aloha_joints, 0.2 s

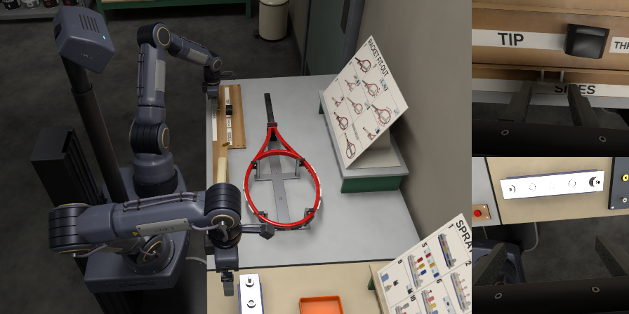R joints -46 -14 -43 88 -30 103 -3, 307 -386 346, 0 0 -100, 0 -100 0, 110. L joints 76 26 24 93 -29 50 -42, 278 592 24, 0 0 -100, -4 -100 0, 44. Torso joints 522. Base. Camera 322 -901 1231, 2 70 -72, 100 -5 -3
[1.334, 0.454, 0.423, 1.621, -0.499, 0.865, -0.734, 0.40, -0.798, -0.248, -0.753, 1.528, -0.531, 1.790, -0.056, 1.00, 0.522, 0.000, 0.000, 0.000]

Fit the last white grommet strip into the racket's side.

[1.330, 0.464, 0.417, 1.624, -0.505, 0.851, -0.728, 0.40, -0.798, -0.248, -0.753, 1.529, -0.531, 1.789, -0.056, 1.00, 0.522, 0.000, 0.000, 0.000]
